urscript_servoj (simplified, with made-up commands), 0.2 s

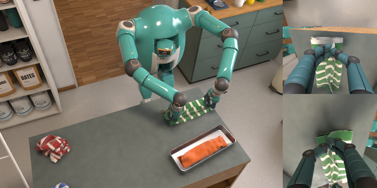R joints 92 34 -84 55 -74 91 40, 531 -129 908, -26 1 -97, -97 2 26, 0, tips 0 -5 146, 12 2 147, -12 4 147. L joints 105 34 -111 62 -52 77 37, 516 119 908, -24 0 -97, 97 -1 -24, 0, tips 0 9 146, 12 -2 147, -12 -3 147. Torso joints 484. Base. Camera 1281 -576 2101, -62 22 -76, 34 94 -1
right: servoj([1.6062, 0.5912, -1.4709, 0.9647, -1.2875, 1.5842, 0.6909])
right: rq_move(255)
right: set_thumb([0.000, -0.005, 0.146])
right: set_index([0.012, 0.002, 0.147])
right: set_middle([-0.012, 0.004, 0.147])
left: servoj([1.8335, 0.5933, -1.9390, 1.0864, -0.9069, 1.3365, 0.6413])
left: rq_move(255)
left: set_thumb([0.000, 0.009, 0.146])
left: set_index([0.012, -0.002, 0.147])
left: set_middle([-0.012, -0.003, 0.147])
set_torso([0.484])
set_base([0.000, 0.000, 0.0000])

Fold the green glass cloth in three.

right: servoj([1.6117, 0.5962, -1.4684, 0.9666, -1.2838, 1.5911, 0.6902])
right: rq_move(254)
right: set_thumb([0.000, 0.023, 0.128])
right: set_index([0.012, -0.020, 0.134])
right: set_middle([-0.012, -0.017, 0.135])
left: servoj([1.8411, 0.6029, -1.9373, 1.0967, -0.9054, 1.3414, 0.6425])
left: set_thumb([0.000, -0.018, 0.129])
left: set_index([0.012, 0.018, 0.135])
left: set_middle([-0.012, 0.019, 0.135])
